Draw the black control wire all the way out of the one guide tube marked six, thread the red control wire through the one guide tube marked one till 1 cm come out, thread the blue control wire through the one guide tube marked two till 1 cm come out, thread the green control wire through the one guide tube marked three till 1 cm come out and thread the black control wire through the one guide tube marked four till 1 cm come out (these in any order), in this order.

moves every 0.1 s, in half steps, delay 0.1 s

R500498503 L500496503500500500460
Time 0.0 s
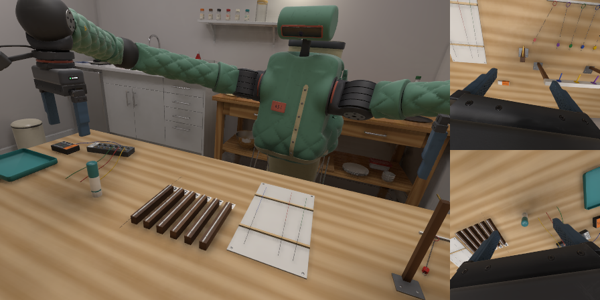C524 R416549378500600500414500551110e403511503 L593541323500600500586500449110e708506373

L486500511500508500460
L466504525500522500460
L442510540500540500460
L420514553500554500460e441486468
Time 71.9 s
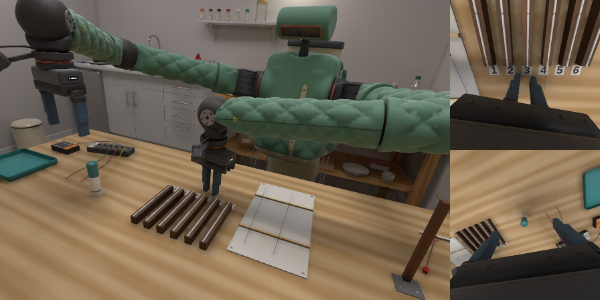C524 R416549378500600500414500551110e403511503 L498593390499600498419500558020e617523349

L522502517489520508500e517502497
L521502516489520508500
L515502513491516508500
L511500509496510504500
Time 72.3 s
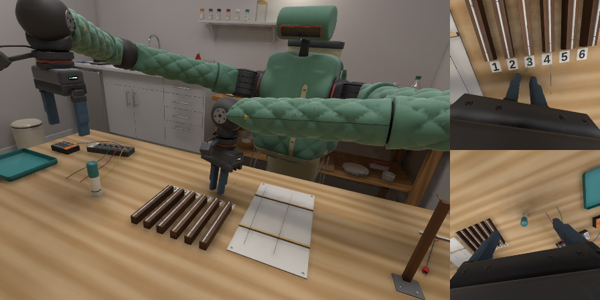C524 R416549378500600500414500551110e403511503 L502594393491599491428500569020e621521349

L507498504497506503500
hold
L501498501500500500500
hold
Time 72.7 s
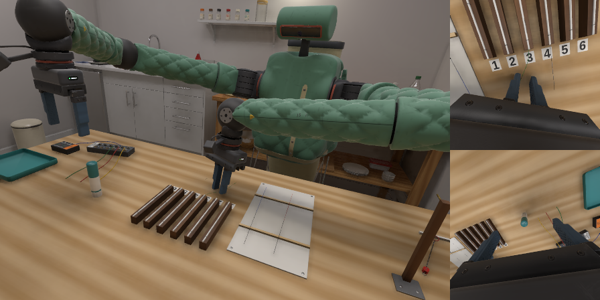C524 R416549378500600500414500551110e403511503 L503595394488599489432500573020e623522348

L503498500
hold
hold
hold
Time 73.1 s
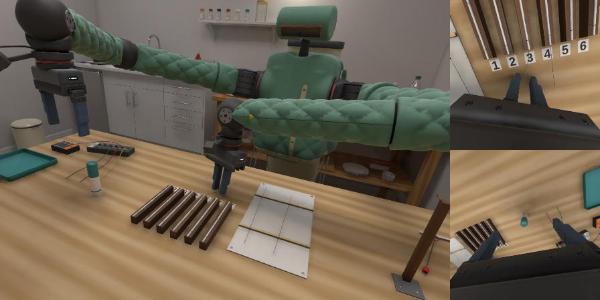C524 R416549378500600500414500551110e403511503 L503595394489599489432500573020e623522348

L503496500
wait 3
L499498496496504513500
L494498491490510524496
L493498487487512532500
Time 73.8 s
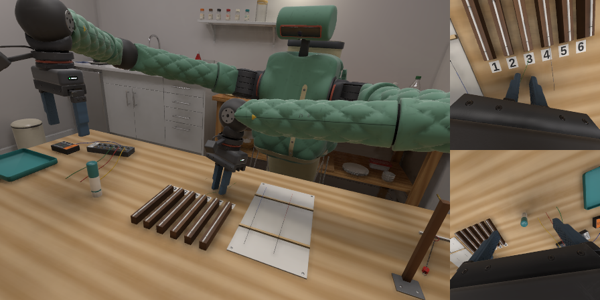C524 R416549378500600500414500551110e403511503 L503595393483598487433498574020e624522348

L493498487485512534492
L493500487487512532500
L492498489490512530500
L494498494493508521500
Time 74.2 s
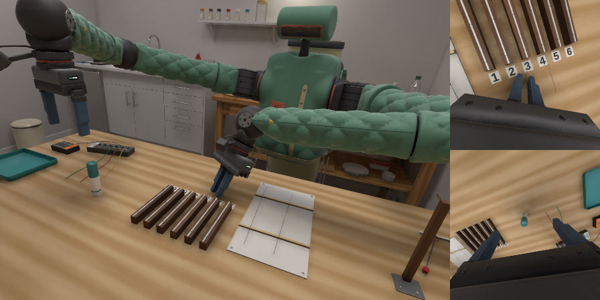C524 R416549378500600500414500551110e403511503 L501595391460590481441491580012e634527347

L499498496496504513500
L500496500497502506500
hold
hold
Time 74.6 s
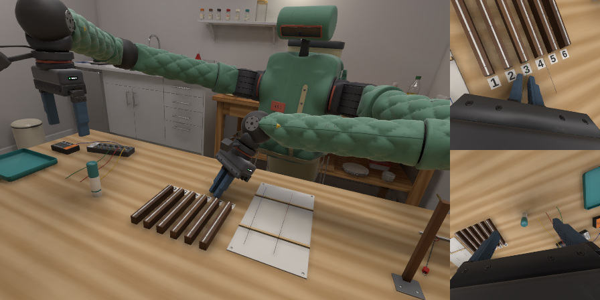C524 R416549378500600500414500551110e403512503 L500595390452585480445489582012e639530347

hold
R525502503504500499460 L503498500500500500488
R549510508510498499460 L503496503501498499500
R575518511516498496460 L500494506504486496500
R588522512517498495460 L496490513509470494500
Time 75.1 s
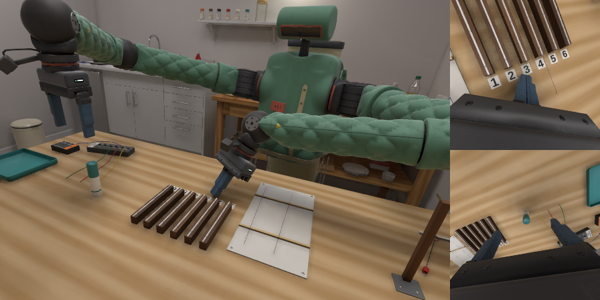C524 R421550379501600503414499550092e404512501 L500595390453586480444489582000e639530347

R595524514520496495460e518506452 L494490520509462494500
R592524517520496495460e519504451 L497492523506462497500
R595524517521498493460e520508447 L503494525504470499500
R593526515520498495500e525496445 L508496526
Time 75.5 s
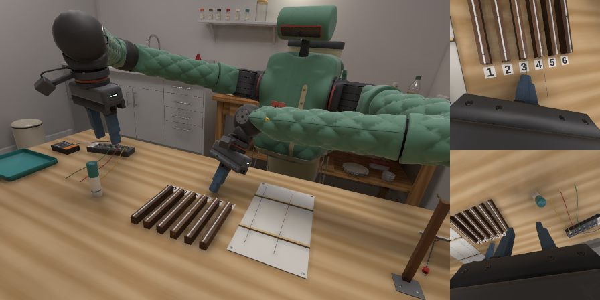C524 R439556381504599517412495548034e406512495 L499594393461588474426487566000e630529347

R592526514520496495500e527484448 L518498519497512500500
R595526517520496495500e529490444 L527500510494536503500
R592528517520498495500e526504447 L533500502493556504500
R589530517520498495500e532488447 L533502499491566503500
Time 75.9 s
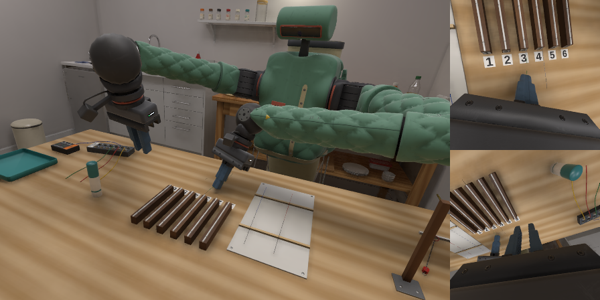C524 R458562384507595531411492545016e411509486 L502594397460588475430487570000e632529347

R590534518521498493500e536490440 L534500503491566503500
R585532518520498495500e532510441 L532500513494556503500
R582538521520496495500e526530444 L528500526496536501500
R580540522518496493500e528536442 L521500538499516501500
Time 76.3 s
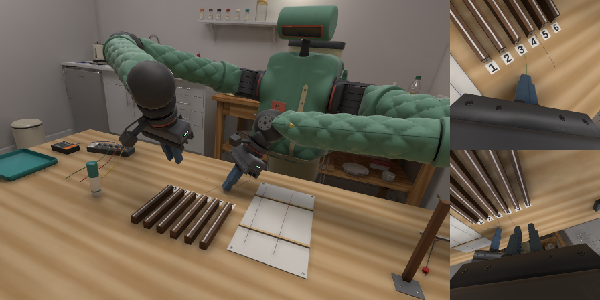C524 R476569388510589545410489543016e416507477 L509594397450586491468491594000e647529348

R577544525518498493500e528536445 L518498544
R573550526520498495500e525542451 L515498541
R556546523517498495500e520542458 L510496530
R538542522513498496500e515540469 L507498518
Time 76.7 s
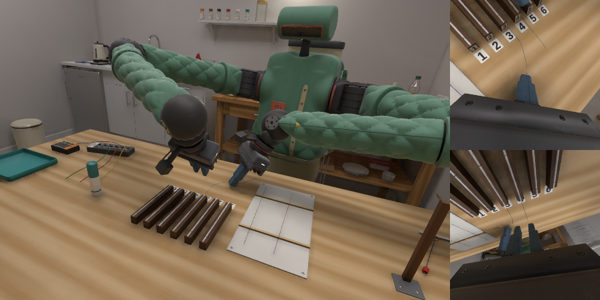C524 R493579392512581557409487539016e421513467 L513595405449586494474491596000e649529348

R521532519509500497500e509532480
R511522514506500497500e506526486 L500498506
R503508509
L500498503
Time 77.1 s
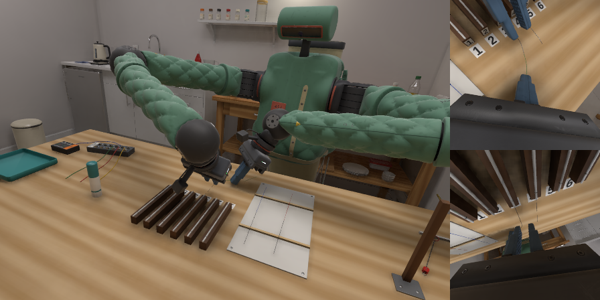C524 R498587395514576563408486537016e422518464 L514595407449586494474491596000e649530348

R500498503500500500500
hold
hold
hold
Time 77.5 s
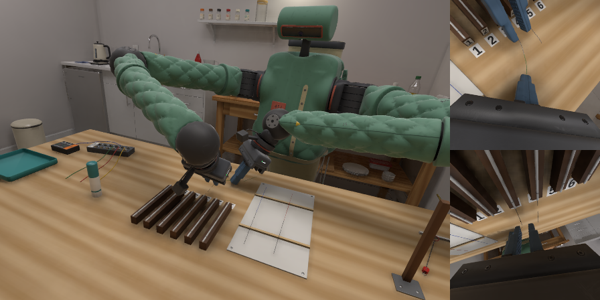C524 R499587396514576564408486537016e422518464 L514595407449586494474491596000e649530348

L497498503
R499494504 L496498504
hold
L499496504
hold
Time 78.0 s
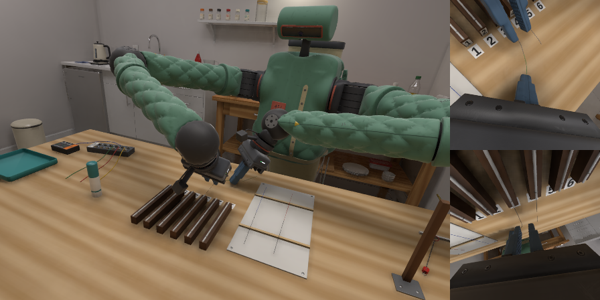C524 R498587396514576564408486537016e422518464 L513595407449586494474491596000e648530348

hold
R500518503500500500496
R500536506
R500536506
R500520503
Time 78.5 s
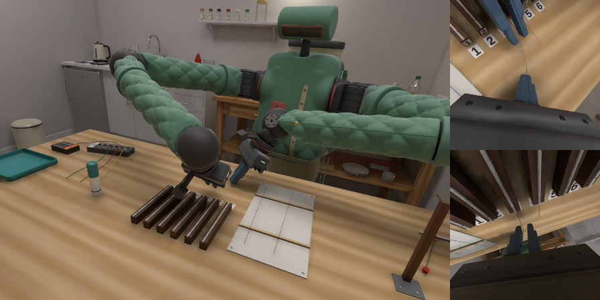C524 R498591396514576564408486537012e422520464 L513595408449586494474491596000e648530348

R500508503
hold
hold
R500498503500500500488
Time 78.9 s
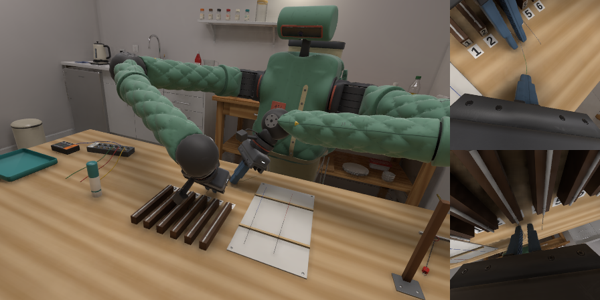C524 R498594396514576564408486537012e422522464 L513595408449586494474491596000e648529348

hold
hold
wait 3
R499496501500500500510
R499496501500500500508
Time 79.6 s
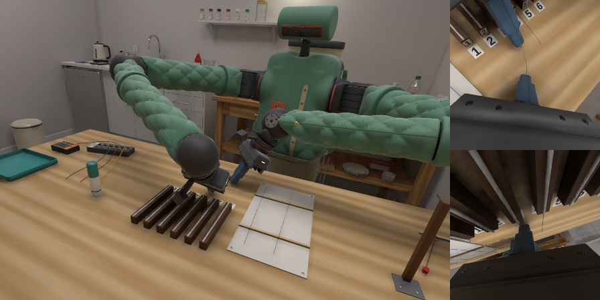C524 R498594396514576564408486537000e422522463 L513595407449586494474491596000e648530348

hold
L500498503
R500498503501500499500 L500498503500500497500
R501498504506500497500 L500498503502500490500
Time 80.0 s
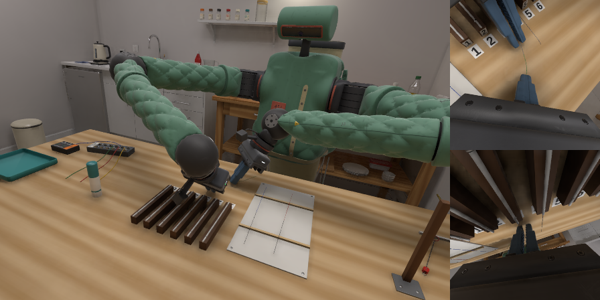C524 R498594396514576564408486537006e422522463 L513595407449586494474491596000e648530348

R501498504510502496500e510512485 L500498503504502484500
R503498503510502496500 L500498503504502484500
L501498501503502489500
R501496504504500499500 L500496503501500493500
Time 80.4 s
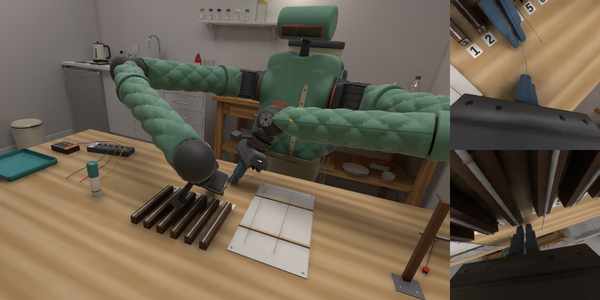C524 R499594397517571568408486537006e423523462 L513595408458590497474491596000e644527348

hold
L500498503
Le496498501
R501498501500500500494
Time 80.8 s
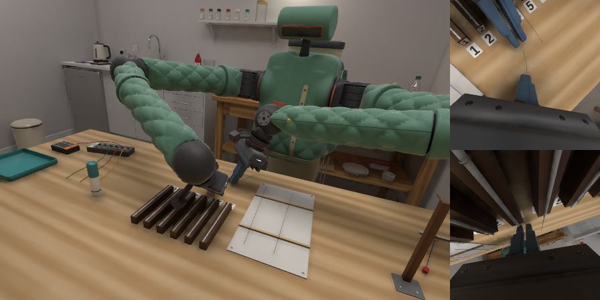C524 R499594397517570569408486536006e423523462 L513595408459591497474491596000e643525348

hold
hold
hold
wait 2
L491494514500490500500
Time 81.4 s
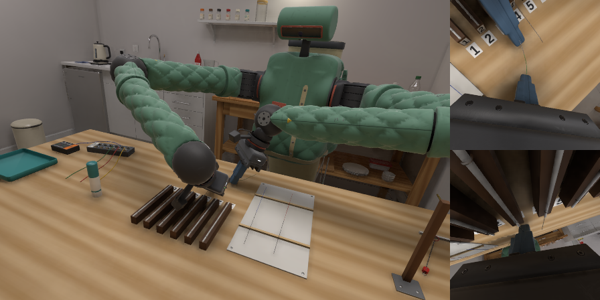C524 R499594397517570569408486536000e423524462 L513595408459591497474491596000e643524348

L481492527501482499500
L474490531501478499500
L471492525501480499500
L473490521504478499500
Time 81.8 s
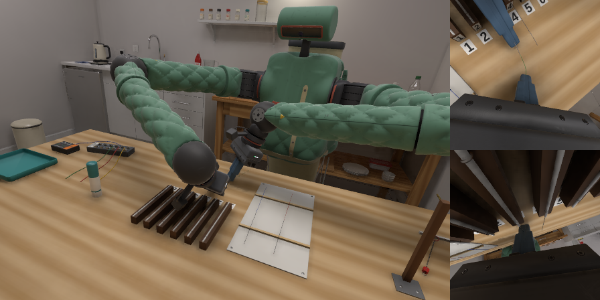C524 R499594397517570570408486536000e423524462 L510594411460592494464491593000e636524348

L470490518504476499500
L470490515504474499500
L467490512503472500500
L466490511503472500500
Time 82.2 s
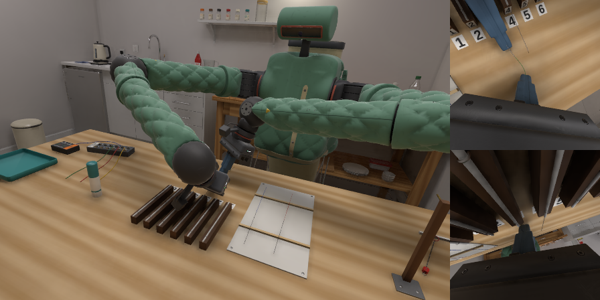C524 R499594397517570570408486536000e423524462 L504593414463592489448489585000e625523348

L465490507504470499500
L467492504506464497500
L472492502507460499500
L483494503503474500500
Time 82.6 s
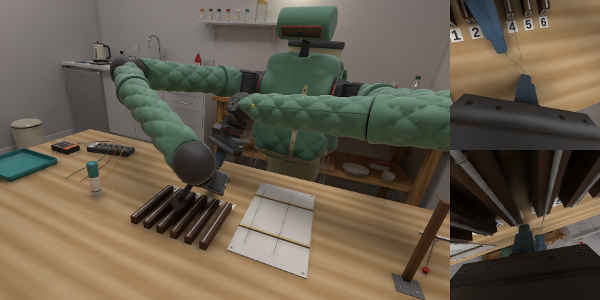C524 R498594397517570570408486536000e423524462 L497591415467593484430488570000e614522349

L494496503501490501500
L499496504
hold
L501496504500504500500
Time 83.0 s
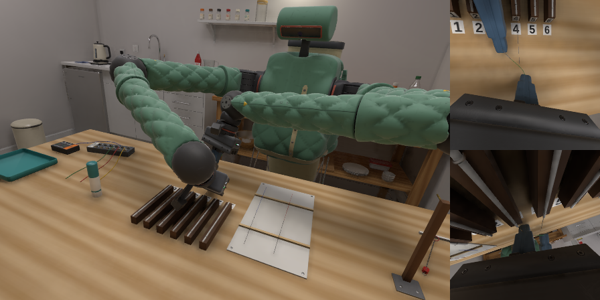C524 R498594397516570570408486536000e423524462 L495591415470593481421487560000e610522350

L511498506500508500500
L523500506500514500500
L535504505499524501500
L541506502497532503500
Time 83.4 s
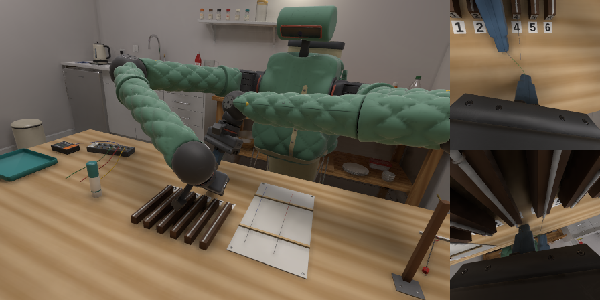C524 R498594397516570570408486536000e423524462 L497591415469593482424488564000e612522350

L544506496497534503500
L543504492497530503500e567508494
L538504488499524501500
L533504488497522500500
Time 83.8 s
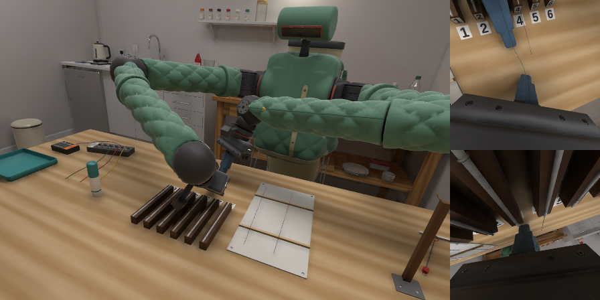C524 R499594397517570570408486536000e423524462 L505593414464592487440488579000e624523348

L523504492497516500500
R499498501499500499510 L513500496500510500500
R499498501497500500507 L507498499
R497498500499500501500
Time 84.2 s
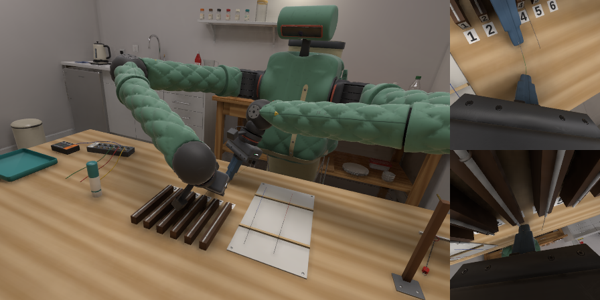C524 R499594397517570569408486537000e423524462 L510594412462592490450489586000e632524348

R499496501
hold
hold
R501498501500500500512
hold
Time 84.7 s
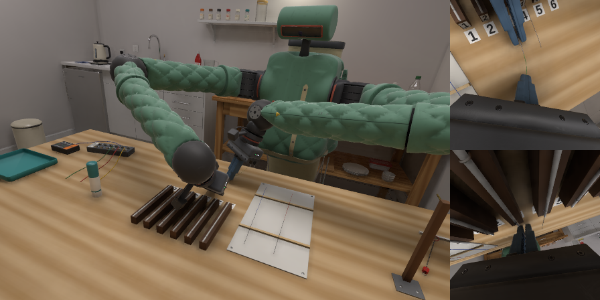C524 R499594397517570569408486537004e423524462 L510594411463592490450489586000e633524348

hold
hold
hold
hold
R492480494493500501500 L501498507500498489500
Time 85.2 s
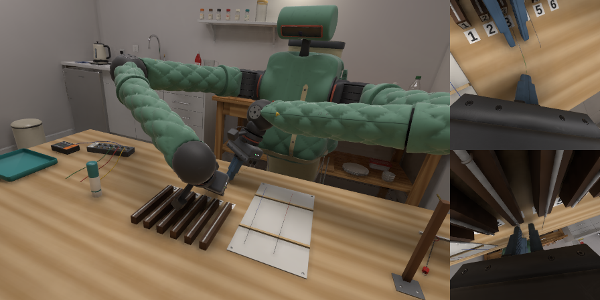C524 R499594397517570569408486537016e423524462 L510594411463592490450489586000e633524348

R480462486486498503500 L503496511499494476500
R458444477479498504500e491464520 L503494514502488467500
R438440474473498504500 L503494514505484468500
R424440471470498507500 L503496511509486472500
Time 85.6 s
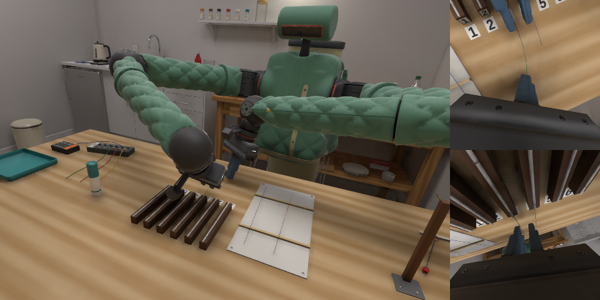C524 R495588394515576563408488537017e421519465 L511594413476597489445496583000e625519349

R420448469469498508500 L501496504510490479500
R417454469469498508500e478478541 L499496490507494487500
R413456471470498507500e478480544 L495498480
R413458471470498507500e478486544 L492498474
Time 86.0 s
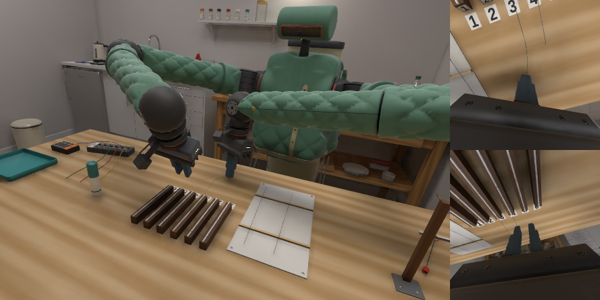C524 R477577387510589545408492538016e416511475 L511593413493600494438500579000e618517349

R408458469467498507500e478492544 L490498470
R410460471469498508500e481494538 L489496469
R408462472470498507500e481498538 L490498470
R408464472470498507500 L490496470
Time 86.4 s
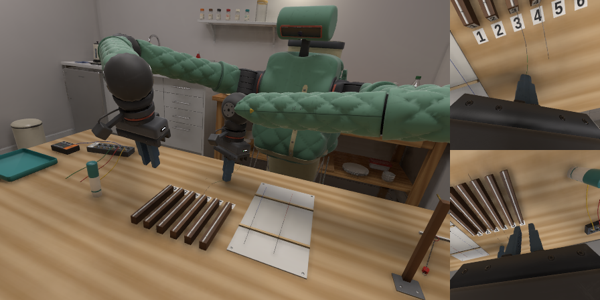C524 R458569381506597524408496538016e411508486 L508594407493600494438500579000e620518349

R411466475470498507500 L492498474
R425470478473498507500 L493498482
R445476484480498505500 L497498489
R475488491
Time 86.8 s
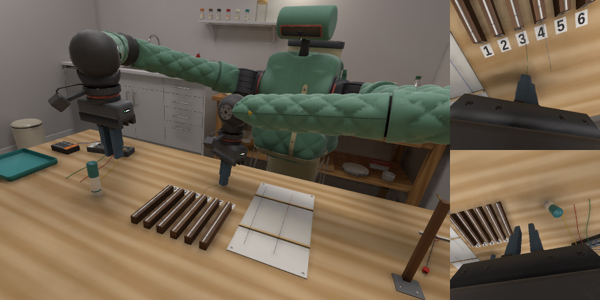C524 R439562375501600504407500537016e407507496 L506594402493600494438500579000e621518349

R494494497496500501500
L503496500
R504496501
L501496501
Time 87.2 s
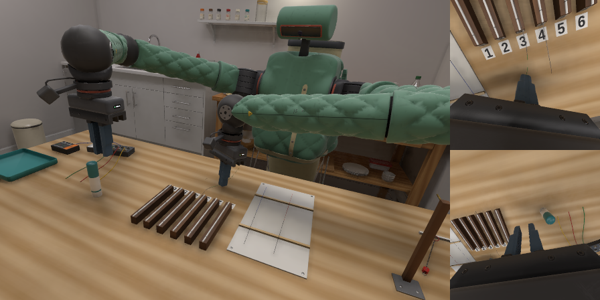C524 R436561374500600499407501537016e406508498 L506594401493600494438500579000e621519349

hold
R506496500
R507496499 L506498500
hold
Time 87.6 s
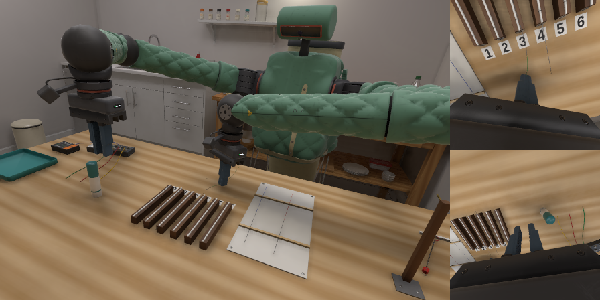C524 R436561374500600499407501537016e406508498 L506593401493600494438500579000e621518349

hold
hold
R527504502 L504496507
R552514502e510504473 L505496514
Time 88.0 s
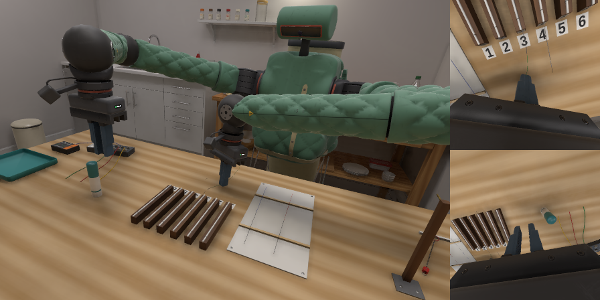C524 R436561374500600499407500537016e406508498 L506594401493600494438500579000e621519349

R579526501e513506465 L510498521e494502500
R591532501e513512462 L514498526
R593538501e516516454 L515496530
R593542501e516518454 L514498531
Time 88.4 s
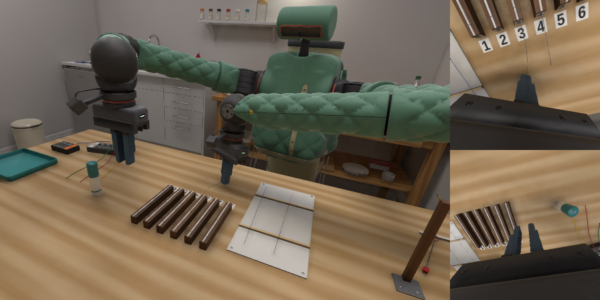C524 R450566374500600499407500537016e408508494 L508593405493600494438500579000e621518349

R593546501e518520452 L514498531
R592548503 L514498531
R591548501 L515498530
R588548501 L514496528
